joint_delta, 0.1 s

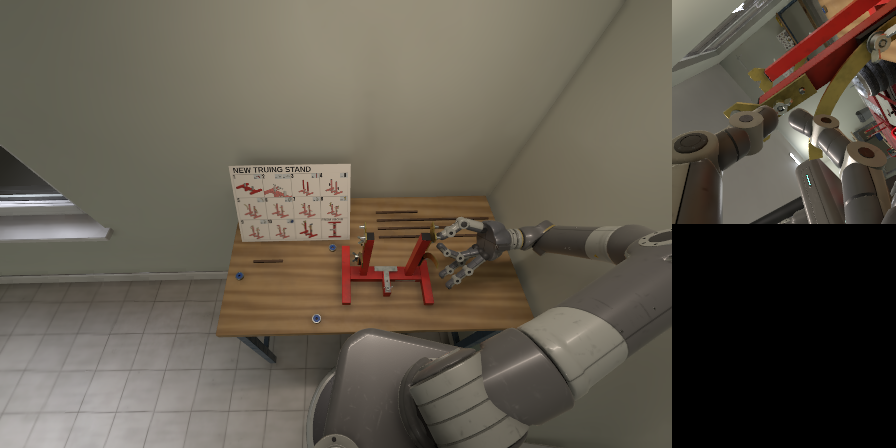R joints 54 74 28 86 -10 113 36, 487 -46 255, -21 97 -7, -60 -19 -77, 8, tips 0 -17 175, 30 123 159, 0 14 179, -30 125 157. Torso joints 974. Base. Camera 9 171 981, 54 12 -83, 22 -98 0

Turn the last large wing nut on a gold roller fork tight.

R560538587500449461315499t500501500i500501501m500500499r500499500 B500500500
